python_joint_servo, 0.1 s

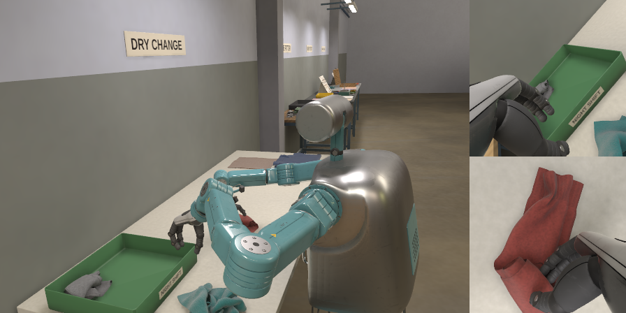R joints 81 13 -69 51 56 -102 -37, 571 -221 843, -26 -74 -62, 21 58 -79, 26, tips 15 26 124, 21 67 125, 4 67 125. L joints 58 94 -34 141 71 -70 53, 418 337 1021, 8 -1 -100, -100 0 -8, 43, tips 15 -18 124, 21 -75 125, 4 -76 126. Torso joints 247. Base. Camera -203 1063 1539, 51 -82 -26, -86 -51 -5
right.servo_j([1.415, 0.220, -1.209, 0.889, 0.983, -1.785, -0.637])
right.gripper.move(0.026)
right.move_thumb(0.015, 0.026, 0.124)
right.move_index(0.021, 0.067, 0.125)
right.move_middle(0.004, 0.067, 0.125)
left.servo_j([1.017, 1.644, -0.586, 2.460, 1.238, -1.213, 0.923])
left.gripper.move(0.043)
left.move_thumb(0.015, -0.018, 0.124)
left.move_index(0.021, -0.075, 0.125)
left.move_middle(0.004, -0.076, 0.126)
torso.move(0.247)
base.move(0.000, 0.000, 0.000)

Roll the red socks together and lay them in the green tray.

right.servo_j([1.416, 0.223, -1.208, 0.895, 0.984, -1.790, -0.637])
right.gripper.move(0.025)
right.move_thumb(0.015, 0.027, 0.124)
right.move_middle(0.005, 0.067, 0.125)
left.move_middle(0.004, -0.075, 0.125)
